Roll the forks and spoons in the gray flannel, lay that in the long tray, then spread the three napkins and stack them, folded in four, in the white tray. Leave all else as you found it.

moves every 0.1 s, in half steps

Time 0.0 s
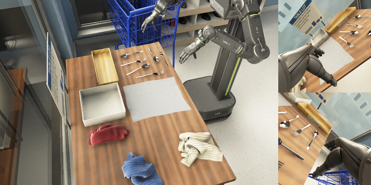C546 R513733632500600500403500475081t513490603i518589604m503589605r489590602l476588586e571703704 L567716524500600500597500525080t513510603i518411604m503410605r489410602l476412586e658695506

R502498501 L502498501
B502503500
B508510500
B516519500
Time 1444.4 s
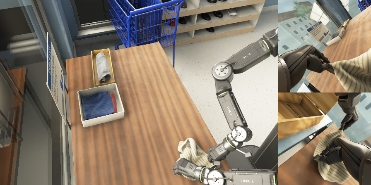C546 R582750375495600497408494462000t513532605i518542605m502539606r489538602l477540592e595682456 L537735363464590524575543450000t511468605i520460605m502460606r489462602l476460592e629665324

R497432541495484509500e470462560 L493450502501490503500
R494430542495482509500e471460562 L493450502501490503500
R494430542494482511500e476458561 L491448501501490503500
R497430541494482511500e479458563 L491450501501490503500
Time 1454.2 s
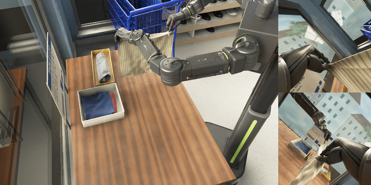C546 R540681547454587481420450467000t513531605i517541605m502539606r489538602l477540592e637641610 L469680529460582541558557442000t511468605i520460605m502460606r489462602l476460592e531654428

hold
hold
hold
hold
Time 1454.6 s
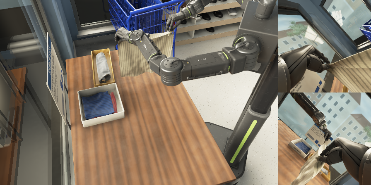C546 R540681547454587481420450467000t513531605i517541605m502539606r489538602l477540592e637641610 L469680529460582541558557442000t511468605i520460605m502460606r489462602l476460592e531654428

hold
hold
hold
hold
hold
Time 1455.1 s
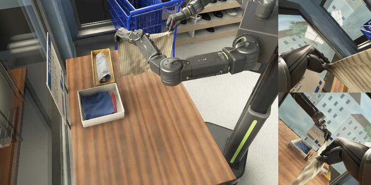C546 R540681547454587481420450467000t513531605i517541605m502539606r489538602l477540592e637641610 L469680529460582541558557442000t511468605i520460605m502460606r489462602l476460592e531654428

hold
hold
R503500501 L502502499
R501502502 L501506502
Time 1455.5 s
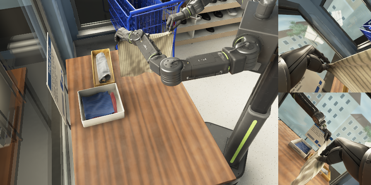C546 R540681548454587481420450467000t513531605i517541605m502539606r489538602l477540592e637641610 L469680529460582541558557442000t511468605i520460605m502460606r489462602l476460592e531654428

R500506506 L500512506
R501510508 L499518509
R501512513 L501524513
R500514515 L500528515
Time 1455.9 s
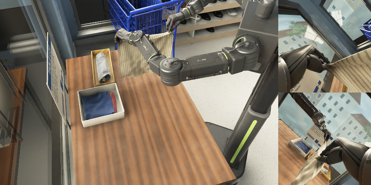C546 R540682549454587481420450467000t513531605i517541605m502539606r489538602l477540592e637642610 L469683530460582541558557442000t511468605i520460605m502460606r489462602l476460592e531656430

R498516518 L500530517
R500518517 L498532516
R501518513 L501530513
R501518508 L501530508
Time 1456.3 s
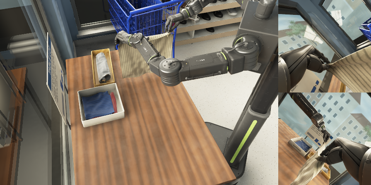C546 R539685552454587481420450467000t513531605i517541605m502539606r489538602l477540592e638643611 L468689533460582541558557441000t511468605i520460605m502460606r489462602l476460592e531659433

R504518499 L504528499
R505518490 L504524488
R507518480 L507522480
R509518473 L509520473
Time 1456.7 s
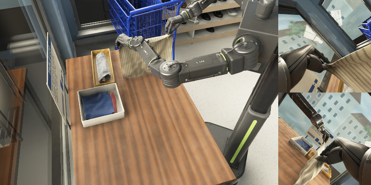C546 R540688551454587481420450467000t513531605i517541605m502539606r489538602l477540592e638646611 L469693533460582541558557442000t511468605i520460605m502460606r489462602l476460592e532663433

R511520468 L509520468
R512518465 L510520466
R513516463 L511518461
R514514460 L512516459e506504467
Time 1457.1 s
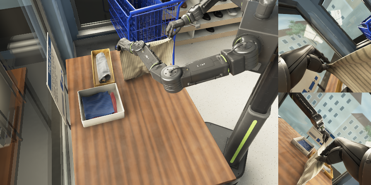C546 R541692546454587481420450467000t513531605i517541605m502539606r489538602l477540592e636650610 L470697527460582541557557442000t511468605i520460605m502460606r489462602l476460592e533665428

R514514458 L513512456
R514512454 L512512454
R514512454 L514512454
R516510453 L513512452
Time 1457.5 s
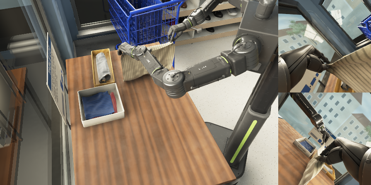C546 R543694539454587481420450467000t513531605i517541605m502539606r489538602l477540592e632655609 L472699520460582541558557442000t511468605i520460605m502460606r489462602l476460592e535666421

R516512453 L514512454
R516510453e472518489 L514512454
R516510453e471520488 L514510454
R516512453e471520488 L513510452
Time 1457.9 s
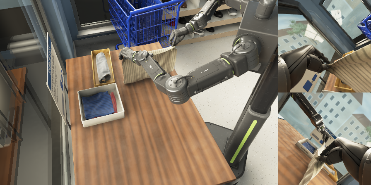C546 R545696531454587481420450467000t513531605i517541605m502539606r489538602l477540592e628658607 L474701512460582541558557442000t511468605i520460605m502460606r489462602l476460592e537667414

R514514454e468520485 L514512454
R516518453e467522483 L514518454
R516524453499498498500e469528480 L514524454497502499500
R515530451500498496500 L514528454
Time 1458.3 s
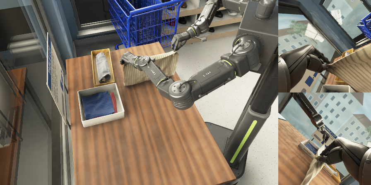C546 R547699523454587481420450467000t513531605i517541605m502539606r489538602l477540592e623662605 L476704505460582541558557441000t511468605i520460605m502460606r489462602l476460592e540668407

R515536451 L514532454497504497500
R515540451500498496500 L512536454497504497500
R515542451500498496500 L512540454496504495500
R515544451500498496500 L514542454
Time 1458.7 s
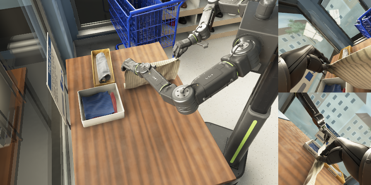C546 R549706515456588480419452466000t513531605i517541605m502539606r489538602l477540592e618669600 L478710497462584540557555439000t511468605i520460605m502460606r489462602l476460592e543668402

R517544450500498494500 L514542454497504497500
R517544450502498493500 L514542454495504498500
R517544450 L515540455494504496500
R516544453502498495500e475534465 L512540454
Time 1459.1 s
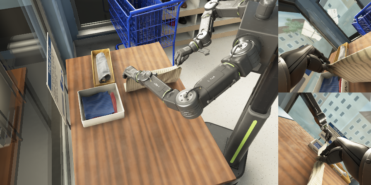C546 R551713507460589481418455465000t513531605i518541605m502539606r489538602l477540592e613676594 L480717489464585538557552437000t511468605i520460605m502460606r489462602l476460592e547669397

R516544453500498496500e477534464 L515540455497504497500
R516544453500498494500e477532464 L512540454497504497500
R517544450500498494500e480536461 L515540455495504498500
R517544450500498494500e482536460 L513540456494504496500
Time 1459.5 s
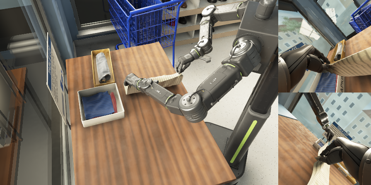C546 R553721498463591480417458464000t513531605i518541605m502539606r489538602l477540592e610682588 L482724482467587537557550434000t511468605i520460605m502460606r489462602l476460592e550671394

R517544450500498496500 L515540455
R518544452500498496500 L514542454496504495500
R516544453502498495500 L515540455497504497500
R516544453502498493500 L515540455497504497500
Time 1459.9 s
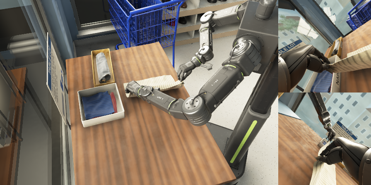C546 R555729490466592480416460463000t513531605i518541605m502539606r489538602l477540592e607689581 L484731474470588536556547432000t511468605i520460605m502460606r489462602l476460592e553672391

R516544453 L513540456495502498500
R515544451500498494500e489528455 L513540456495502498500
R517544450500498496500e489526455 L513540456495504498500
R518544452500496496500 L515540455497504497500
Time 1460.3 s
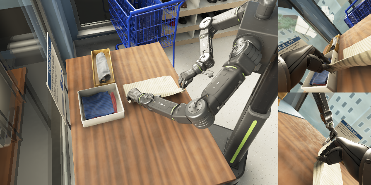C546 R557736482469593480415464461000t513531605i518541605m502539606r489538602l477540592e605694573 L486738466472590534556544430000t511468605i520460605m502460606r489462602l476460592e556674389

R516544453500498496500 L515542455496504495500
R516546453502498493500 L515542455
R515546451502498493500 L513540456495504498500
R518544452 L513540456495504498500
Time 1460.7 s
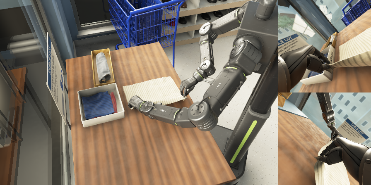C546 R559743475472594480415466460000t513531605i518541605m502539606r489538602l477540592e605699565 L487745460474591533556542428000t511468605i520460605m502460606r489462602l476460592e559676387

R516544453500498496500 L512540454495504498500
R516544453500498494500 L515540455494504496500
R516544453500498494500e497518449 L515540455
R518544452500498494500 L515540455495502498500
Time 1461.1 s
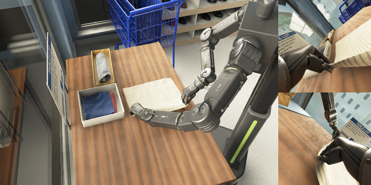C546 R561752465475595480414469459000t513532605i518541605m502539606r489538602l477540592e605703557 L490753451477592531554538425000t511468605i520460605m502460606r489462602l476460592e561677387

R518544452500498496500 L513540456497502497500
R516544453502498495500 L513540456496504495500
R516542453502498495500e514524449 L513538456
R515540455500498496500e526530451 L512534459495504498500
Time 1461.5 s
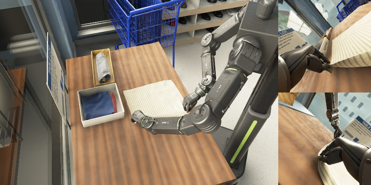C546 R563759457478596481414472458000t513532605i518541605m502539606r489538602l477540592e606706548 L492760443480593530554536424000t511468605i520460605m502460606r489462602l476460592e562679387

R514534460500498496500e536534456 L511530463
R513528467e540532459 L511524468
R512522471e537526464 L511520472
R511518474e532520466 L509516473
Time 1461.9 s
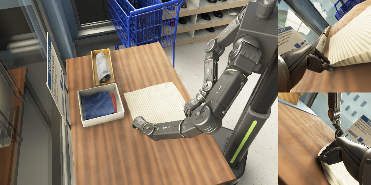C546 R565764451480596481414474457000t513532605i518541605m502540606r489538602l477540592e612712541 L493765437480594528553535423000t511468604i520460605m502460606r489462602l476460592e563681387

R510516477e527516470 L508512477
R509512479e524514473 L507512480
R507510486e522512480 L505508485
R506508493e520510486 L503504490
